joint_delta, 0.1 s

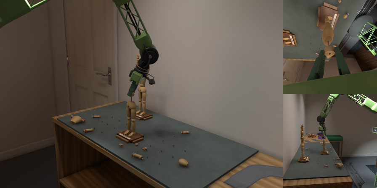R joints 16 57 95 22 48 26, 837 -157 1090, -21 35 -91, -86 -50 0, 28. Torso joints 973. Base. Camera -27 -1203 1487, 64 71 -28, 74 -67 1

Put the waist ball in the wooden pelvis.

R500504500501497498472 B500500500
